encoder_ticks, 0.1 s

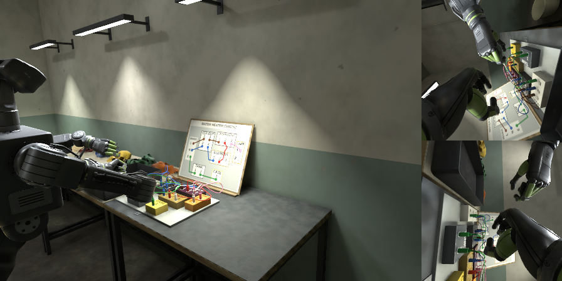R joints 62 5 -91 114 -10 -96 31, 451 87 139, 74 -32 -59, 56 78 28, 12, tips 17 27 107, 17 66 108, 7 43 75, -10 41 67, -21 39 59. L joints 38 72 -39 110 130 -37 -124, 500 217 215, 82 -36 -44, 34 93 -13, 12, tips 17 -28 107, 17 -66 108, 6 -44 74, -10 -41 66, -21 -39 60. Torso joints 397. Base. Camera -188 -1033 564, 72 66 -21, 67 -74 -4
2756,2104,1011,3340,1934,956,2402,12,17,27,107,17,66,108,7,43,75,-10,41,67,-21,39,59,2483,2863,1608,3305,3533,1623,635,12,17,-28,107,17,-66,108,6,-44,74,-10,-41,66,-21,-39,60,397,0,0,2048

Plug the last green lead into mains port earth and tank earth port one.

2792,2111,1035,3409,1967,906,2388,12,17,27,107,17,66,108,7,43,75,-10,40,67,-21,39,60,2482,2864,1610,3305,3536,1622,633,13,17,-28,107,17,-66,108,6,-44,75,-10,-41,66,-21,-39,60,397,0,0,2048
